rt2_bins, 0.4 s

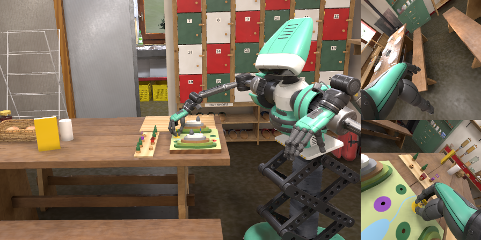R 505 -436 46, 8 -2 -100, 100 5 8, 6, tips 15 35 124, 24 55 126, 6 58 126, -10 42 56, -22 42 51. L 374 544 285, -1 0 -100, -100 0 1, 96, tips 15 12 123, 21 -106 124, 4 -106 125, -13 -107 122, -28 -104 102. Base. Camera 987 1407 693, -25 -92 -29, -96 27 -3

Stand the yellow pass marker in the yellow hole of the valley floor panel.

0 128 128 124 128 128 128 240 127 118 131 129 132 129 128 133 130 128 128 128 128 128 128 128 128 128 128 128 128 0 128 128 128 128 128 128 128 128 128 128 128 128 128 128 128 128 128 128
